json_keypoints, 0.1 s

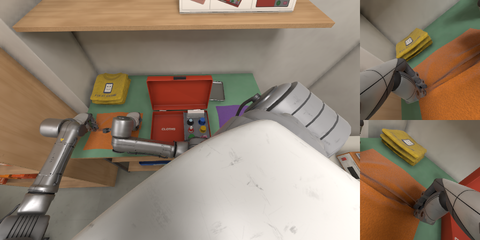R 543 -83 15, -1 1 -100, 79 -62 -1, 0, tips 16 37 133, 24 51 134, 6 50 134, -11 44 67. L 686 98 16, -1 0 -100, -79 61 1, 0, tips 17 -39 134, 26 -52 135, 6 -52 134, -11 -45 62. Base. Head -40 60. Camera 104 -42 712, 39 -32 -86, -64 -77 0
{"right": {"points": [544.1, -84.1, 135.3, 535.0, -76.8, 15.4, 550.7, -89.1, 15.1], "thumb": [16.4, 37.3, 133.5], "index": [24.4, 51.3, 134.4], "middle": [6.2, 50.2, 133.9], "ring": [-10.7, 43.6, 67.4]}, "left": {"points": [686.6, 97.2, 135.7, 678.1, 103.8, 15.8, 693.9, 91.5, 15.7], "thumb": [16.7, -38.9, 133.9], "index": [26.0, -52.0, 135.1], "middle": [6.5, -52.2, 134.3], "ring": [-10.8, -44.5, 62.3]}, "base": [0.0, 0.0, 0.000], "head": [-0.695, 1.040]}

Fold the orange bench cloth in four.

{"right": {"points": [544.5, -84.8, 130.3, 535.3, -77.9, 10.4, 551.0, -90.3, 10.1], "thumb": [17.4, 53.2, 128.5], "index": [23.6, 45.3, 132.4], "middle": [5.4, 43.4, 130.9], "ring": [-10.7, 43.6, 64.4]}, "left": {"points": [686.5, 97.4, 130.7, 677.8, 104.0, 10.7, 693.7, 91.8, 10.6], "thumb": [18.6, -56.6, 127.9], "index": [23.1, -44.9, 132.7], "middle": [5.5, -45.2, 131.3], "ring": [-10.8, -45.5, 60.3]}}
